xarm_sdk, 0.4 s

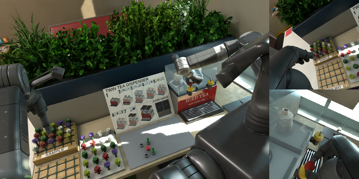R 499 -297 1053, 29 -9 -95, -21 -98 3, 8, tips 16 30 124, 16 62 125, 7 45 63, -10 43 56, -22 42 51. L 378 464 1313, 0 0 -100, -100 0 0, 96, tips 15 12 123, 21 -106 124, 4 -106 125, -13 -107 122, -28 -104 102. Base. Camera -143 393 1670, 74 -36 -56, -51 -85 -13
right.set_servo_cartesian([498.8, -296.7, 1053.5, 178.1, -18.0, -11.8])
right.set_gripper_position(70)
right.move_thumb(16.2, 30.3, 124.2)
right.move_index(16.3, 61.6, 125.4)
right.move_middle(6.7, 44.9, 63.0)
right.move_ring(-10.0, 43.2, 55.9)
right.move_little(-22.0, 41.9, 50.7)
left.set_servo_cartesian([377.6, 464.2, 1312.9, 180.0, -0.1, -90.0])
left.set_gripper_position(850)
left.move_thumb(15.0, 12.0, 123.1)
left.move_index(21.1, -105.6, 124.2)
left.move_middle(4.0, -106.2, 125.3)
left.move_ring(-12.6, -106.9, 121.5)
left.move_little(-28.1, -104.4, 102.2)
base.move(0.0, 0.0, 0.0)

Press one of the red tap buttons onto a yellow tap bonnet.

right.set_servo_cartesian([501.1, -297.4, 1047.0, 178.1, -17.9, -11.8])
right.set_gripper_position(0)
right.move_thumb(21.4, 64.5, 109.2)
right.move_index(22.5, 28.6, 109.5)
right.move_middle(6.7, 44.9, 62.9)
right.move_ring(-10.1, 43.4, 55.8)
right.move_little(-22.0, 41.9, 51.6)
left.set_servo_cartesian([377.1, 464.5, 1313.0, 180.0, -0.1, -90.0])
base.move(0.1, 0.0, 0.0)
